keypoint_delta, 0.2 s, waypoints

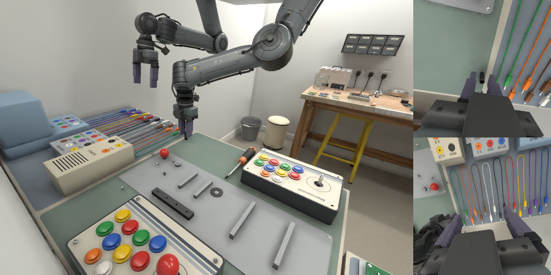R -244 177 780, -10 99 -13, -80 0 60, 94. L -75 370 718, 0 100 0, -80 0 60, 28. Base. Camera 400, 2 48 88, 100 -4 0

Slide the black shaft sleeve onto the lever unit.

R500500500 L499500500505500497496500504 B500500500
